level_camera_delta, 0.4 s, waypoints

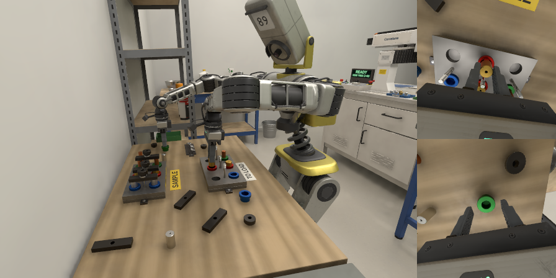R -246 392 1086, 0 100 0, -17 0 99, 57. L -4 363 802, -8 100 -1, -16 0 99, 25. Base. Camera 440, -1 33 94, 100 4 0

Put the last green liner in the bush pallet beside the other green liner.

R501503499500500500500 L500502500500500500475 B500500500
